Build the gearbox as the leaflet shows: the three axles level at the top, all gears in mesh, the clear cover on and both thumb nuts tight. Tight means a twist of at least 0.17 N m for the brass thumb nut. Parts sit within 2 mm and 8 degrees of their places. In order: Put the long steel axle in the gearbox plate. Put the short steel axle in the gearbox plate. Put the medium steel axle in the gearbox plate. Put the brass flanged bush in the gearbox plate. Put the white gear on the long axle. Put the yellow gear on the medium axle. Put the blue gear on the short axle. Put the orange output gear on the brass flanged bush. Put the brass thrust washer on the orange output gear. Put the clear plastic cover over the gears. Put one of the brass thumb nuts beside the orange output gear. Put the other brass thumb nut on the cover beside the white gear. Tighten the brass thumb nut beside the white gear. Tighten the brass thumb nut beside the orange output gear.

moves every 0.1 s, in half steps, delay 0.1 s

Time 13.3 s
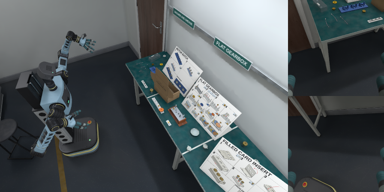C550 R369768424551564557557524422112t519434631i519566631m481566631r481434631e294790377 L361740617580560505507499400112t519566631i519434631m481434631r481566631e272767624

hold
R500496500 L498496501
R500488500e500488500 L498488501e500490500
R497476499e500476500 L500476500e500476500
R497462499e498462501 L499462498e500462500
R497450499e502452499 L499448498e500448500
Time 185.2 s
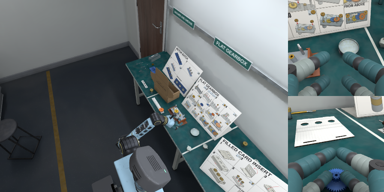C550 R630807239596524511511500401000t519492631i519508631m481513632r481487632e503787214 L548776417578560521526500403015t519516631i519484631m481484631r481516631e448787382

Rt500491500i500508500r500496499
Rm500503499r500496499
Rm500503500r500496499
Rr500497500
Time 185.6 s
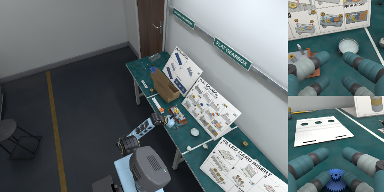C550 R630807239596524511511500401017t519483631i519516631m481516630r481484631e503787214 L548776417578560521526500403015t519516631i519484631m481484631r481516631e448787382

R498498501
R500498500m500501501
R502498499
R504498501m500500501r500500501
R504500499m500499500r500501500
Rr500501500
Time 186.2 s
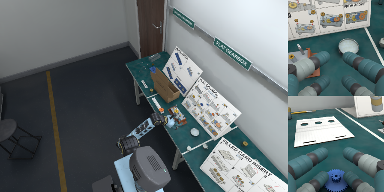C550 R630807239596525511511500401018t519483631i519517631m481518631r481482631e504787214 L548776417578560521526500403015t519516631i519484631m481484631r481516631e448787382

hold
hold
R498500501t500504501i500496500m500495500r500505500
hold
R497500499t500504500i500496500m500495500r500505500
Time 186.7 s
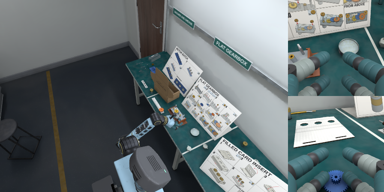C550 R631807239596524511511500401015t519484631i519515631m481515631r481484631e504787214 L548776417578560521526500403015t519516631i519484631m481484631r481516631e448787382

R497500499t500506500i500496500m500494500r500505500
Rt500506500i500496501m500499500r500501500
Rt500505500i500496500m500500499
Rt500506500i500495500
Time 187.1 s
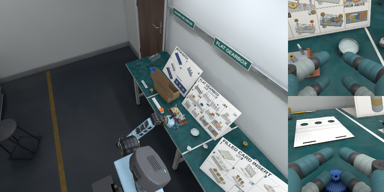C550 R631807239596524511511500401004t519491631i519511631m481514632r481486632e504787214 L548776417578560521526500403015t519516631i519484631m481484631r481516631e448787382

Ri500494500
Rt500501499i500499499m500496499r500503499
hold
Rr500503499
hold
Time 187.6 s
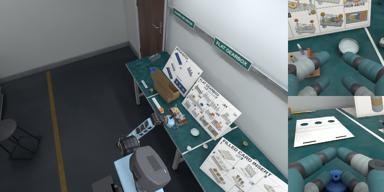C550 R631807239596524511511500401000t519493631i519508631m481514631r481486631e504787214 L548776417578560521526500403015t519516631i519484631m481484631r481516631e448787382

Ri500499500
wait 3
R497498499
R497494499
R498488501
R498480501499498498500
R497468505499496498500
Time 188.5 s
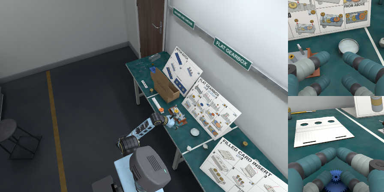C550 R631807239596525511511500401000t519493630i519508631m481513631r481486631e504787214 L548776417578560521526500403015t519516631i519484631m481484631r481516631e448787382

R493448513499490498500
R489428524500484500500
R480406548500474500500e524440411
R471392574500464500500e536424401
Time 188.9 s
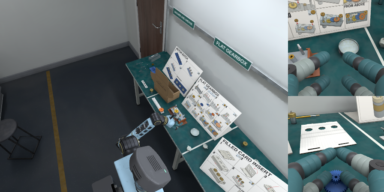C550 R630800241596524515515500401000t519493630i519508631m481513631r481486631e504784209 L548776417578560521526500403015t519516631i519484631m481484631r481516631e448787382

R461394602500454500500
R454406621500450500500
R448424634500450500500
R448442636500454500500
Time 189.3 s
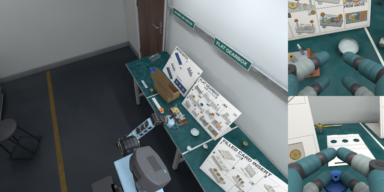C550 R625784254591524534535499406000t519493630i519508631m481513631r481486631e510773195 L548776417578560521526500403015t519516631i519484631m481484631r481516631e448787382

R452460620502462499500e557474480
R461476596502472499500
R475488560
hold
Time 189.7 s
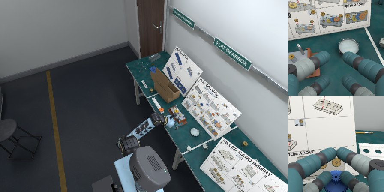C550 R618777274582524552554499416000t519493630i519508631m481513631r481486631e519769191 L548776417578560521526500403015t519516631i519484631m481484631r481516631e448788382

R493496513
hold
hold
hold
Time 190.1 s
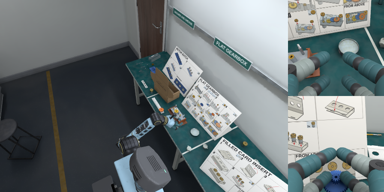C550 R616776278580524555557500418000t519493630i519508631m481513631r481486631e521769191 L548776417578560521526500403015t519516631i519484631m481484631r481516631e448788382

B500501500
B496509500
B490522500
B484533500
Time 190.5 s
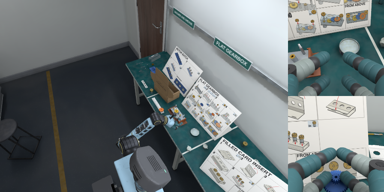C550 R614777280580524555557501418000t519493630i519508631m481513631r481486631e517769194 L546776419577560521526501403015t519516631i519484631m481484631r481516631e444788385

B483536500
B486530499
B493517499
R510506491501500502500 B498509500
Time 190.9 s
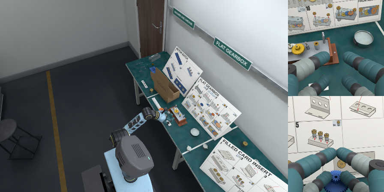C550 R601775290580524555557499418000t519493630i519508631m481513631r481486631e508769202 L533777429578559520526499403015t519516631i519484631m481484631r481516631e435788392

B500513501
B500525500
B500538500
B500548500
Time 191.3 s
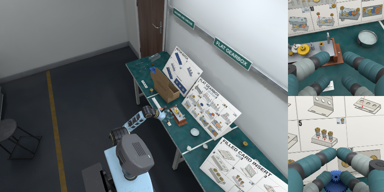C550 R600777294580524555557501418000t519493630i519508631m481513631r481486631e505768207 L532776434577560521526501403015t519516631i519484631m481484631r481516631e432788398

R494496508 B500556501
B500562500
B500565500
B500566500
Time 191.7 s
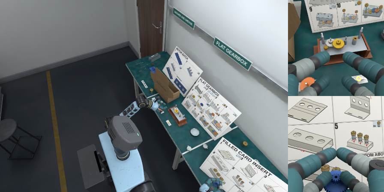C550 R589776318580524555557500418000t519493630i519508631m481513631r481486631e496769228 L521776457577560521526500403015t519516631i519484631m481484631r481516631e422788419

B500565501
B500562501
B500556500
B500547500
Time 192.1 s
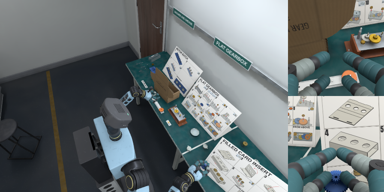C550 R577776343580524555557500418000t519493630i519508631m481513631r481486631e484769253 L509777482578560521526500403015t519516631i519484631m481484631r481516631e411788444

B500537500
B500526500
B500515500
B503508500
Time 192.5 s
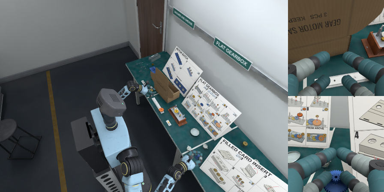C550 R571776356580524555557500418000t519493630i519508631m481513631r481486631e477768268 L503777495578560520526500403015t519516631i519484631m481484631r481516631e404788459

B511513500
B520524500
B526533500
B526534500
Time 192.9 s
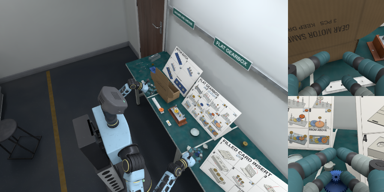C550 R573776363580524555557500418000t519493630i519508631m481513631r481486631e478769276 L505776502578560521526501403015t519516631i519484631m481484631r481516631e405788466

B521527501
B511514501
hold
hold
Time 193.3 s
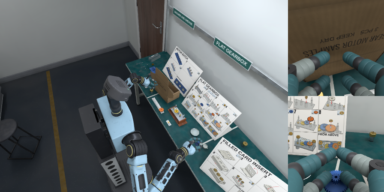C550 R576776378580525555557499418000t519493630i519508631m481513631r481486631e481768289 L508777517577560520526499403015t519516631i519484631m481484631r481516631e408788480

hold
hold
hold
hold
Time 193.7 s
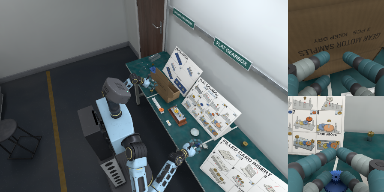C550 R576776376580524555557500418000t519493630i519508631m481513631r481486631e481769289 L508777515577560521526500403015t519516631i519484631m481484631r481516631e408788479

hold
R496498520497488505500
R495498545491476511500
R494500575483458518500
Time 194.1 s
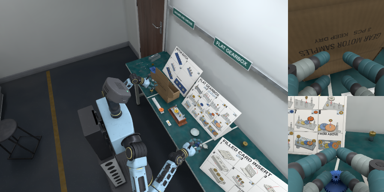C550 R576776378578525557559500419000t519493630i519508631m481513631r481486631e482768289 L508776515577560521526500403015t519516631i519484631m481484631r481516631e408788480

R491500591477446522500
R492502587474442523500e650352497
R497504570473446521500e616398514
R500504559474446517500e582466535
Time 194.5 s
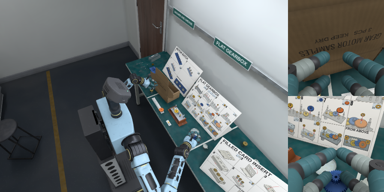C550 R574777393556540572579500439000t519493631i519508631m481513631r481486631e503752286 L508776515577560521526500403015t519516631i519484631m481484631r481516631e408788480

R496502566477438514500e567522554
R488502581480428510500
R482502596485418507500
R480502603492414502500
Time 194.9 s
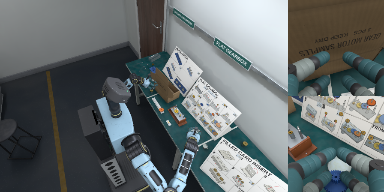C550 R574779405525554580596500470000t519493631i519508631m481513631r481486631e518754297 L508776515577560521526500403015t519516631i519484631m481484631r481516631e408787479

R478502603500414500500
R478504603506416500500
R479504605513420500500
R480504603515426502500
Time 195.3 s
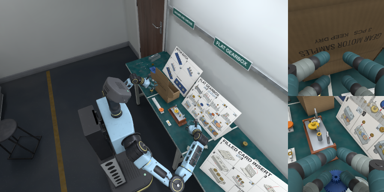C550 R571780419492554584600501510000t519493631i519508631m481513631r481486631e525761312 L508776515577560521526500403015t519516631i519484631m481484631r481516631e407787479

R481502592515440502500
R485500574511456503500
R489500545507474502500
hold
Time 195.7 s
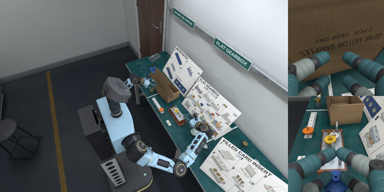C550 R568781433464548580591500541000t519493631i519508631m481513631r481486631e532764334 L508777515577560521526500403015t519516631i519484631m481484631r481516631e407787479

hold
hold
hold
hold
R487496519504500501500
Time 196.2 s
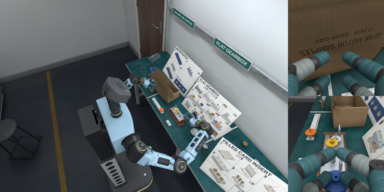C550 R567781434461547579590500544000t519493631i519508631m481513631r481486631e533764338 L508776515577560521526500403015t519516631i519484631m481484631r481516631e407787479

R475496541512500505500
R458504574522500510500
R447514592529500514500
R448522594529502514500
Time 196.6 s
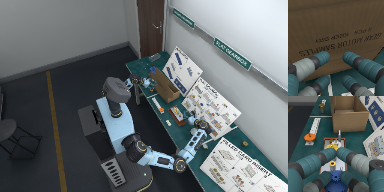C550 R564781440460542581590500544000t519493631i519508631m481513631r481486631e532765341 L508776515577560521526500403015t519516631i519484631m481484631r481516631e407787479

R456528579526502511500
R469530554519502507500
R480530531512502505500
R490522514
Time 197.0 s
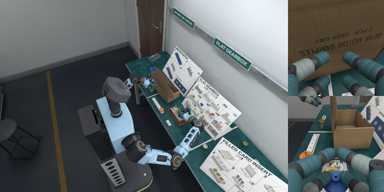C550 R557784453458528586590500544000t519493631i519508631m481513631r481486631e528771349 L508777515577560521526500403015t519516631i519484631m481484631r481516631e407787479

hold
hold
hold
hold
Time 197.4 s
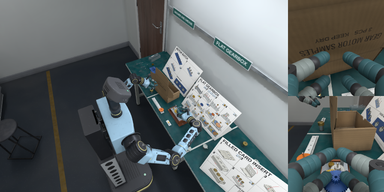C550 R556787455458525587590500543000t519493631i519508631m481513631r481486631e526773351 L508776515577560521526500403015t519516631i519484631m481484631r481516631e407787479

R499500498497498499500
R499500498495498497500
R499504498
R499506498497498499500
hold
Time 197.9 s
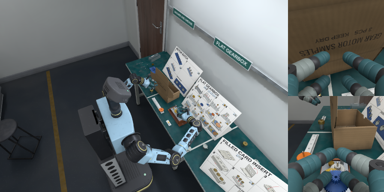C550 R556787455458527587590500544000t519493631i519508631m481513631r481486631e527772351 L508777515577560521526500403015t519516631i519484631m481484631r481516631e407787479

hold
hold
R497500499
hold
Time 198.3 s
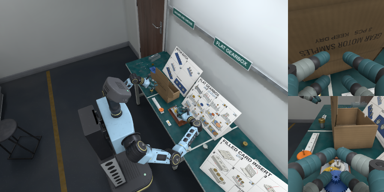C550 R556788455457527586589500545000t519493631i519508631m481513631r481486631e527772352 L508776515577560521526500403015t519516631i519484631m481484631r481516631e407787479

hold
R499504498
R499510498
hold
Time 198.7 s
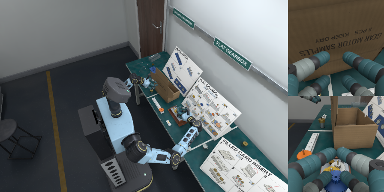C550 R556789455457527586590500545000t519493631i519508631m481513631r481486631e527772352 L508776515577560521526500403015t519516631i519484631m481484631r481516631e407787479

hold
hold
hold
hold
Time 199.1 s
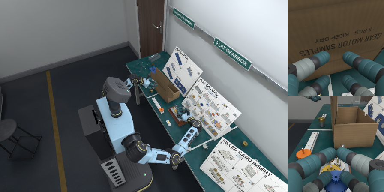C550 R556790455457527586590500545000t519493631i519508631m481513631r481486631e527772352 L508776515577560521526500403015t519516631i519484631m481484631r481516631e407787479

hold
hold
R499504498
R497506499
R497506499
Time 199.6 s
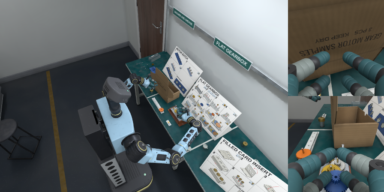C550 R556790455457527586589500545000t519493631i519508631m481513631r481486631e527772352 L508776515577560521526500403015t519516631i519484631m481484631r481516631e407787479

hold
hold
hold
L516500478t500506500i500494500m500493500r500506500
Rt500498500i500501500m500499499r500502499 L536504453500502500500t500507500i500493500r500507500
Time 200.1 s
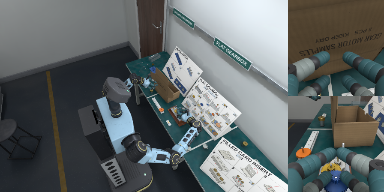C550 R556791455457527586590500545000t519493631i519508631m481513631r481486631e526772352 L508776515577560521526500403015t519516631i519484631m481484631r481516631e407787479

Rt500494500i500505500m500501499r500500499 L556514417500504500500
Rt500492501i500507501m500502500r500498500 L565526387500508500500m500497500
R499492496i500506500m500502500r500498500 L560540366500510500500
R499484496i500504500 L548552353499510498500i500499500
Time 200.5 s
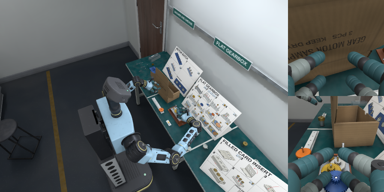C550 R556791455457527586590500545007t519488631i519511631m481514631r481486631e526772352 L515779506577560520525500403029t519523631i519478631m481478631r481522631e412789478

R499472496 L527564351499510498500e487520437
R500460492500502500500e511492482 L508572359499510498500
R506454465497514499500 L494568382
R514452431493530498500 L486558410499506498500
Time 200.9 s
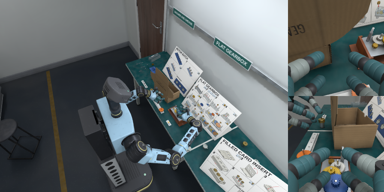C550 R556788455457527586590500544014t519485631i519515631m481515631r481484631e527772351 L521788484578560516520500402030t519523631i519477631m481477631r481523631e411792469

R521458393489548497500 L486538443500504500500
R526462370486562496500
R526470364482570497500
R525476366482572497500
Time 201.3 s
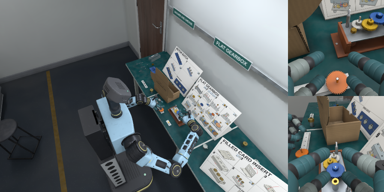C550 R560781442477533592597500524014t519485631i519515631m481515631r481484631e526773331 L520795472579559514518500402030t519523631i519477631m481477631r481523631e406793462

R521480374481574500500
R520482378482574502500 L498500501
R521484380483574505500
R523486381483574505500
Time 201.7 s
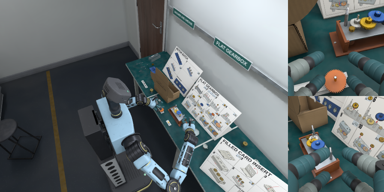C550 R566779421515543589599500484014t519485631i519515631m481515631r481484631e520764306 L520796472579560514517500402030t519523631i519477631m481477631r481523631e406793462

R529488378483576507500
R534488374484576509500
R538490367487576511500
R538492362487572511500
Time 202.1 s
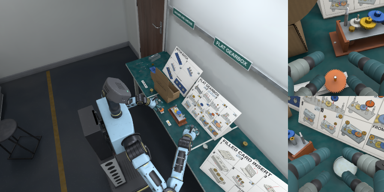C550 R571777402545552572585500447014t519485631i519515631m481516631r481484631e513754293 L520796472579560514517500401030t519523631i519477631m481477631r481523631e406793462

R533494378488560510500e472424458
R526496404492544507500e475454474
R516498438495528504500
R509500463
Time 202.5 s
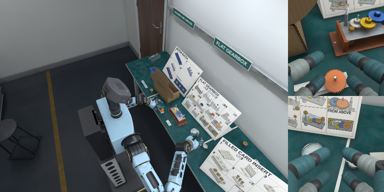C550 R577776381563559550562501421014t519485631i519515631m481515631r481484631e507742285 L520796472579560514517500402030t519523631i519477631m481477631r481523631e406793462

hold
hold
hold
hold
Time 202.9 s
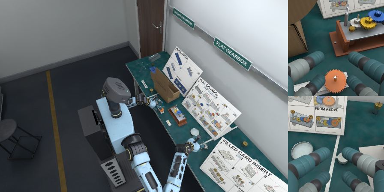C550 R578776378565560547558501419014t519485631i519515631m481515631r481484631e506742285 L520796472579560514517500402030t519523631i519477631m481477631r481523631e406793462

L509506503t500496500i500505500m500505500r500494500
L519514507
L519524507t500496500i500505500m500505500r500494500
L511530503t500496500i500505500m500505500r500496500
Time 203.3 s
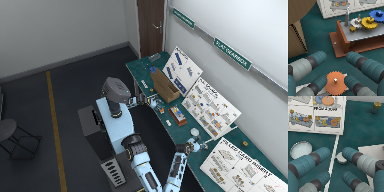C550 R578776378565560546558500418014t519485631i519515631m481515631r481484631e506742285 L521797472579560514517500402023t519520631i519481631m481481631r481518631e407793462

R498498501 L503530501t500498501i500501500m500501500r500499500
L498524501t500499500i500502499m500502499r500498499
Lt500498500i500502500m500501500r500499500
L498508501t500499499m500502499r500497499
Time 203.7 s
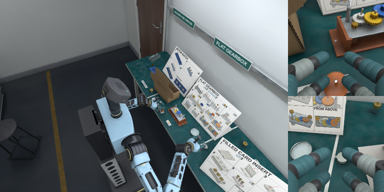C550 R578776378565560546558500418014t519485631i519515631m481515631r481484631e506742285 L522802473579560514517500402017t519517631i519484631m481484631r481515631e407793462

Lt500499500i500502500m500502500
Li500501500m500499500r500499500
Lm500501500
Lt500499500i500501500
Lt500495500i500505500m500504500r500496500
L498498501
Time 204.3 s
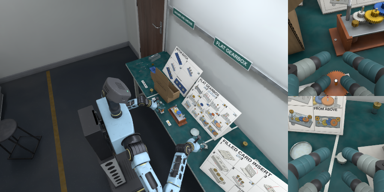C550 R578776378565560546558500418014t519485631i519515631m481515631r481484631e506742285 L523802473579560514517500402013t519516631i519486631m481486630r481514631e406793461

L496498501t500495500i500505500m500504500r500495500
Lt500495500i500505500m500504500r500496500
Lt500495500i500505500r500496500
Lt500495500i500505500m500504500r500495500
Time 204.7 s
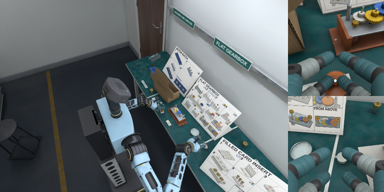C550 R578776378565560546558500418014t519485631i519515631m481515631r481484631e506742285 L522802473579560514517500402003t519510631i519491631m481489631r481509631e406793461

Lt500499499i500501499m500501499r500498499
Lt500499499i500502498m500503499r500497498
hold
Lm500503499
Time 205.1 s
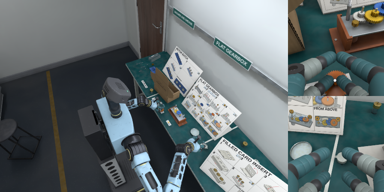C550 R578777378565560546558500418014t519485631i519515631m481515631r481484631e506742285 L522802473579560514517500402000t519507631i519493631m481490631r481508631e406793461

L497498499
L497494499
L497490499
L498482501
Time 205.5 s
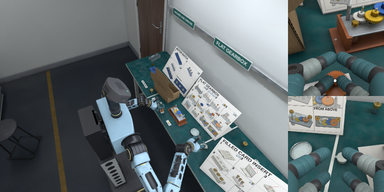C550 R578776378565560546558500418014t519485631i519515631m481515631r481484631e506742285 L522802473579560514517500402000t519507631i519493630m481490631r481508631e406793461

L499472498499502498500
L505456490
L512440477500504500500e543508510
L528428449500506500500e571514501
